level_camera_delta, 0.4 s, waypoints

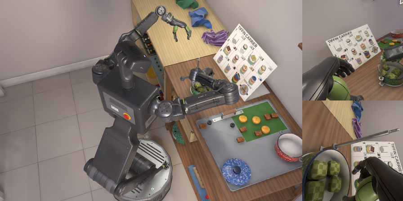R 320 1377 1189, 52 85 -4, 22 -8 97, 38, tips 15 10 125, 15 83 125, 6 43 74, -10 40 66, -21 39 59. L 158 1218 1416, 18 89 -42, -98 19 -2, 60, tips 15 -9 125, 21 -85 125, 4 -84 125, -12 -85 122, -27 -87 109. Base. Camera 2286, -3 80 60, 100 4 0

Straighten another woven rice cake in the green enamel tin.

R505555498502500498501t500500500i500500500m500500500r500500499l500500500 L500500500t500500500i500500500m500500500r500500500l500500500 B500500500
